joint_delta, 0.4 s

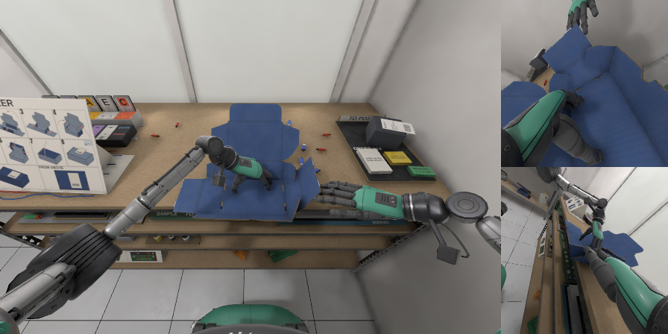R joints -26 54 18 121 98 -57 -59, 356 -257 875, 13 25 -96, 46 84 28, 27, tips 56 104 74, 30 143 97, 3 149 105, -18 144 97, -40 124 84. L joints 42 20 -44 86 64 -72 -44, 483 -3 835, 1 -2 -100, -14 99 -3, 96, tips 17 9 122, 21 -106 124, 3 -107 125, -12 -107 122, -28 -104 102. Torso joints 280. Base. Head 0 42. Camera 120 -1 1334, 68 0 -73, 0 -100 0

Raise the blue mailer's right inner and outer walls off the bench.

R857533213406505419526504t500500500i495502498m502506494r500501499l500500500 L494500498494501503495500t503499500i500500500m502503502l500500500 B500500500
